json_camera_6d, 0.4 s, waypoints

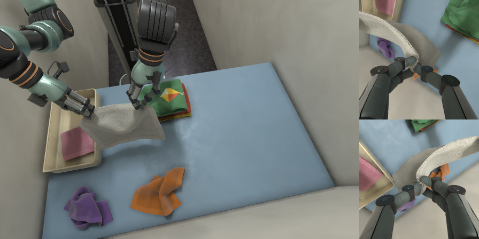R -281 -20 505, 36 49 79, 90 2 -43, 0, tips 0 -4 144, 12 10 146, -12 11 146. L -108 -53 519, -26 63 73, 77 -33 55, 0, tips 0 -1 143, 12 -13 147, -12 -16 144. Base. Camera 760, 0 -40 -92
{"right": {"position": [-0.281, -0.020, 0.505], "rotation": [0.227, -0.873, 0.433, 0.903, 0.023, -0.428], "gripper": 0.000, "thumb": [0.000, -0.004, 0.144], "index": [0.012, 0.010, 0.146], "middle": [-0.012, 0.011, 0.146]}, "left": {"position": [-0.108, -0.053, 0.519], "rotation": [-0.590, -0.701, 0.400, 0.765, -0.329, 0.553], "gripper": 0.000, "thumb": [0.000, -0.001, 0.143], "index": [0.012, -0.013, 0.147], "middle": [-0.012, -0.016, 0.144]}, "base": [0.000, 0.000, 0.000]}

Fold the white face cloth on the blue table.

{"right": {"position": [-0.281, -0.021, 0.504], "rotation": [0.233, -0.871, 0.433, 0.901, 0.025, -0.434], "gripper": 0.000, "thumb": [0.000, 0.023, 0.127], "index": [0.012, -0.012, 0.135], "middle": [-0.012, -0.010, 0.136]}, "left": {"position": [-0.108, -0.053, 0.518], "rotation": [-0.591, -0.702, 0.399, 0.765, -0.329, 0.554], "gripper": 0.001, "thumb": [0.000, -0.023, 0.127], "index": [0.012, 0.012, 0.135], "middle": [-0.012, -0.001, 0.138]}, "base": [0.000, 0.000, 0.000]}
